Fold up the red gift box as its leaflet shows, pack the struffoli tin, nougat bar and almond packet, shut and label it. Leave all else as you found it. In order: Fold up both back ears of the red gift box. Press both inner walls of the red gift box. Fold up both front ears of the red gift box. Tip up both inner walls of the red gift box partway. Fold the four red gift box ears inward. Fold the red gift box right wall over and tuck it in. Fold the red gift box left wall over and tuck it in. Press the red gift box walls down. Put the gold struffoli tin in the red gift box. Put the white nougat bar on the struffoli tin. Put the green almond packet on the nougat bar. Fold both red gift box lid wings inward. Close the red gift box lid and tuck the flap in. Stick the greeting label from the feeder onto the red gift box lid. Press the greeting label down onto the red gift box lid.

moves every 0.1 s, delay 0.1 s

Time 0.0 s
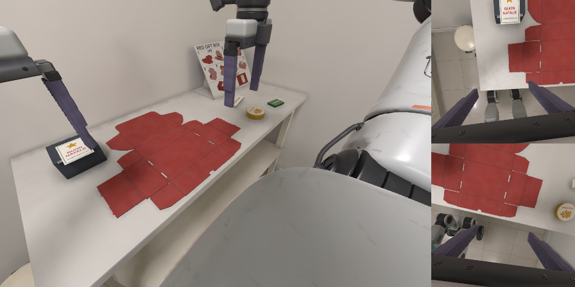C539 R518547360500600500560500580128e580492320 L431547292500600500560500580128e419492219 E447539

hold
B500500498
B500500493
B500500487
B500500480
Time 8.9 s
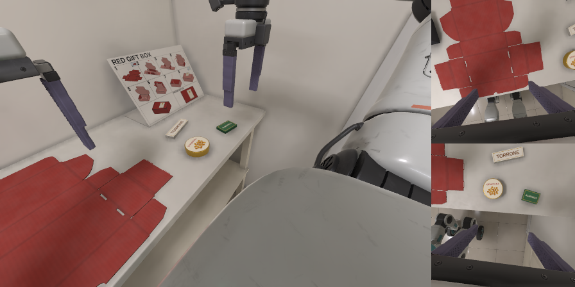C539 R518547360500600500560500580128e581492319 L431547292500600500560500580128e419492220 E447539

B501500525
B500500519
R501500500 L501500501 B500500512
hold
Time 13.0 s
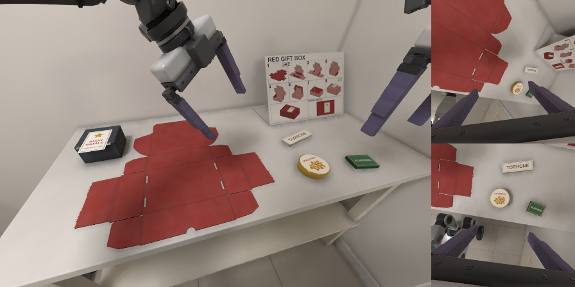C539 R593547322500600500596500528128e619492253 L508545334552583519546454576128e421493266 E484539

L533481483468475474500e491508503
L530478485464475474500e491509503
L527475488461476474500e491510503
L523473492458476474500e490510503
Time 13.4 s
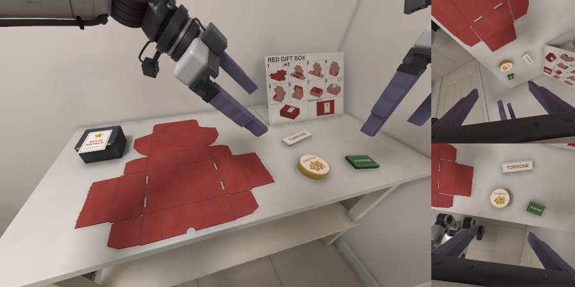C539 R593547322500600500596500528128e619492253 L522537327577563509498488599128e418496267 E484539

L520470495455476475500
L515470499452477476500
L510470504449479476500
L506472509446481476500
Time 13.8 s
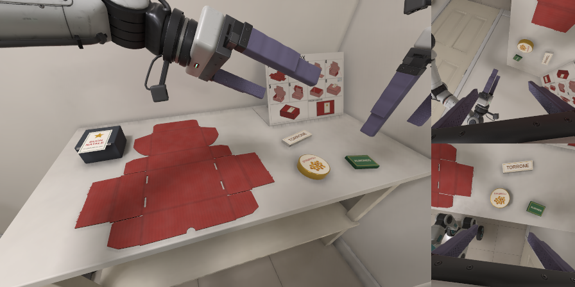C539 R593547322500600500596500528128e619492253 L531525325593535507473559576128e414500268 E484539

L501475514444482476500
L497479517443483476500
L493483521441484476500
L488488528440484475500
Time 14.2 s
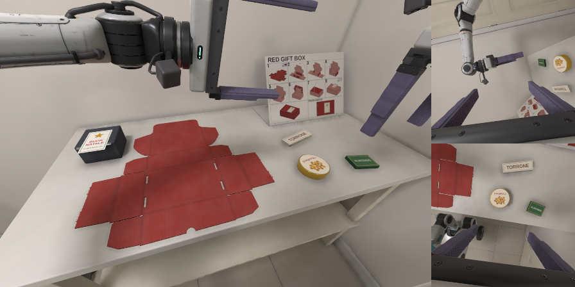C539 R593547322500600500596500528128e619492253 L532513330598508516492600497128e410505269 E484539

L483494535439483474500e492507499
L475502544438481473500
L466512550439478474500
L459523552441476475500
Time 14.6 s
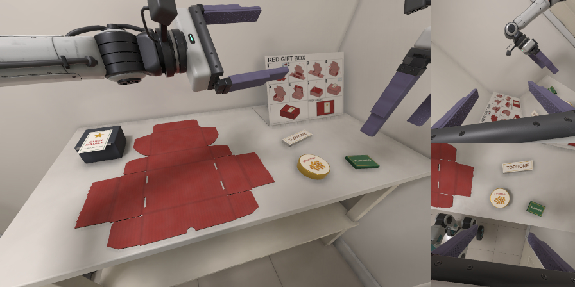C539 R593547322500600500596500528128e619492253 L524511346591497541537551422128e406509269 E484539

L452534548444473478500
L447544541449472483500
L444550530457473490500
L442551521466476499500e494504497
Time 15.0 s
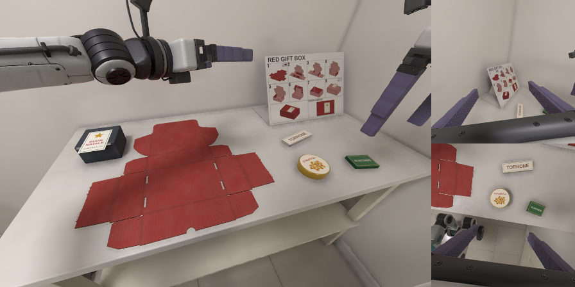C539 R593547322500600500596500528128e619492253 L504525367570518569571466438128e403510268 E484539

L440548513473479506500e495502497
L439544505477483511500e496499497
L439540498479486513500e497498497
L441537491480488514500e498499498
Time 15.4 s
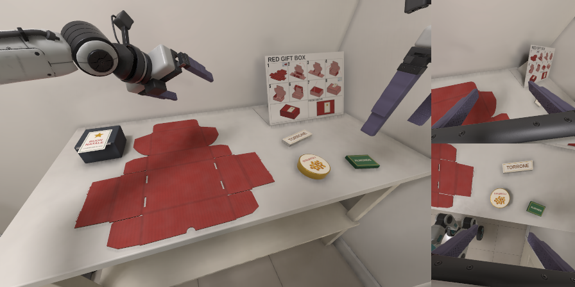C539 R593547322500600500596500528128e619492253 L474548373540557571588454488128e399511266 E484539

L444533485480490514500
L448528479481492512500
L452524475481494511500
L456520473481495510500
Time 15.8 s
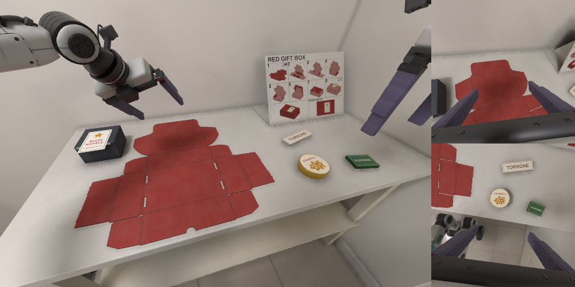C539 R593547322500600500596500528128e619492253 L453561367520579557595469509128e398511265 E484539

L462516471482496509500
L467512470483497507500
L471509470484498506500
L474507471485498505500
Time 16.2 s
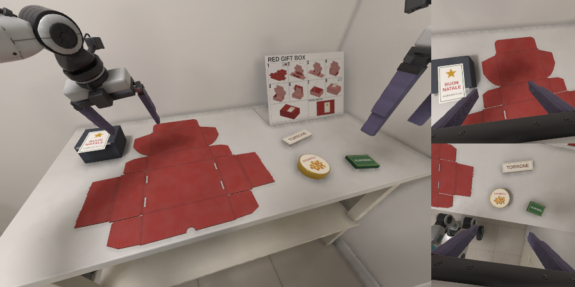C539 R593547322500600500596500528128e619492253 L436568354506594534597485521128e397510264 E484539

L478505472486499504500
L482503475488499503500
L485501478489499502500
L488500481490500501500
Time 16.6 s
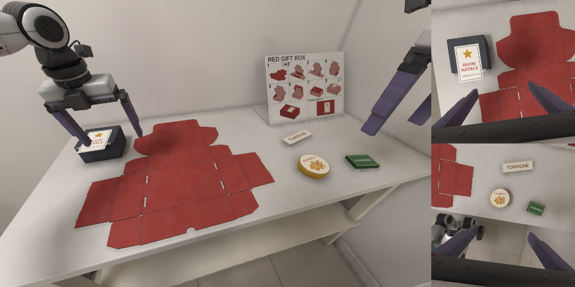C539 R593547322500600500596500528128e619492253 L426570342500599515597496525128e396510263 E484539

L490500484492500501500
L492500487494500501500
L495499490496500501500
L497499494497500500500
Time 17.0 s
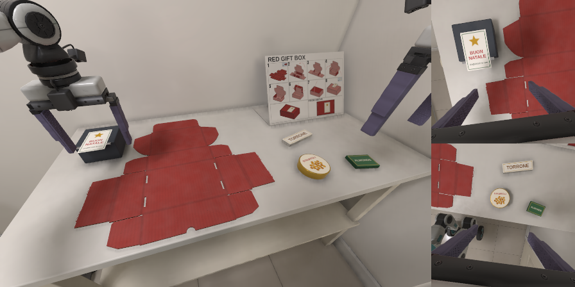C539 R593547322500600500596500528128e619492253 L421570334499600502597501526128e396510263 E484539

L499500497498500500500
hold
L500500500
hold
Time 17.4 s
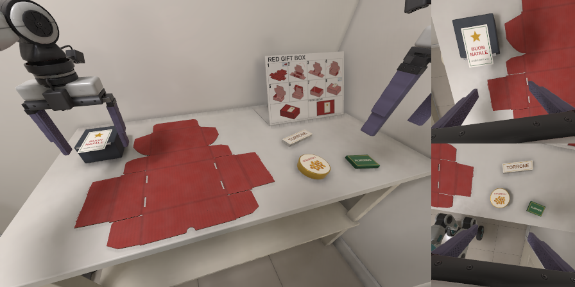C539 R593547322500600500596500528128e619492253 L420570333499600499597502526128e396510263 E484539

hold
R494503503500500500460 L500506503500500500460
R487507508500500500460 L499514506500500500460
R476513514500500500460 L498525509500500500460
R467518519 L498532512
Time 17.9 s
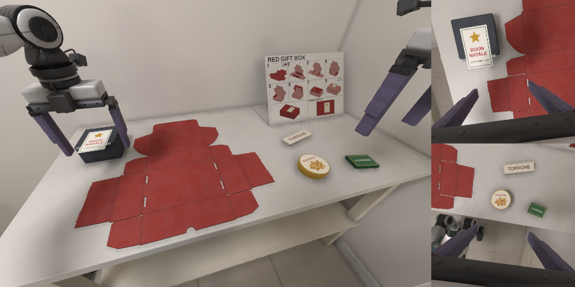C539 R590548324500600500596500528128e618491255 L420573334498600499597502526128e396512264 E484539

R458523524500501500500 L497539513
R452526527e475491538 L496541513501500500460
R450528529501500500500e476500543 L496537510501500500460
R450528529e477508545 L498529507501500500460
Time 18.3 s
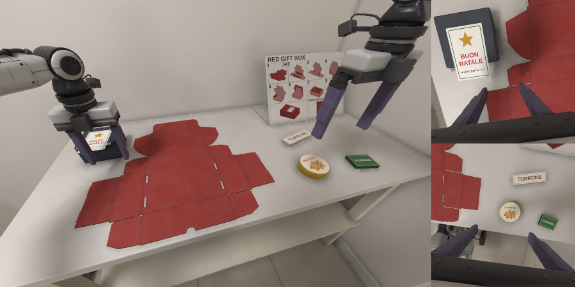C539 R573558334501600499596499527128e608487269 L419589339498600499597502526071e397520268 E484539

R450527529501501501460e477516546 L498520504500500500460
R449527529501501501460e475522546 L499512502500500500469
R449527530502501501460e473526544 L500505501
R450526529502501501460e466522539
